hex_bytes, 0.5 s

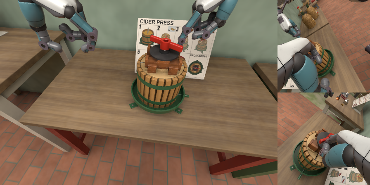R 213 190 384, 13 99 -1, -99 13 9, 0, tips 44 95 117, 38 137 149, 7 50 80. L -170 171 285, 0 100 0, -100 0 3, 30, tips 24 -23 134, 24 -93 136, 9 -55 93. Base. Camera 505, 0 76 65, 100 0 0

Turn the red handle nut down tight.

875B9F786800800800FFF80080080080D7E9800800800800800800800800800800BFD800800800800800800800800800800800800
